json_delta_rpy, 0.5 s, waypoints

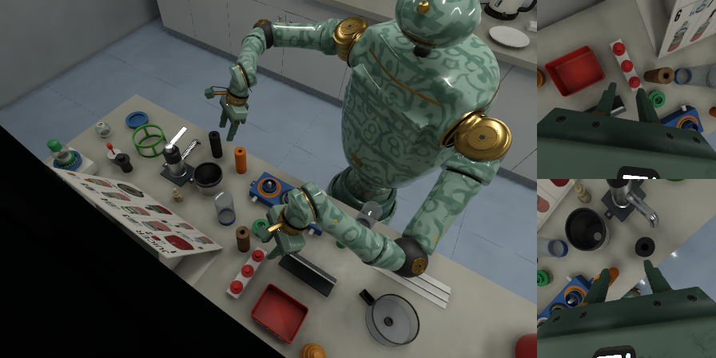R 511 -279 154, 35 0 -94, -6 -100 -2, 59. L 584 154 163, 37 -8 -93, -17 -99 2, 36. Base. Camera 743 398 898, -29 -48 -82, -88 48 3

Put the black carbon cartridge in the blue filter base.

{"right": {"position": {"x": 16.0, "y": -34.7, "z": -9.6}, "rotation": {"roll": -0.1, "pitch": -0.6, "yaw": -5.9}}, "base": {"forward": 0.0, "left": -0.1, "turn_left": 0.0}}
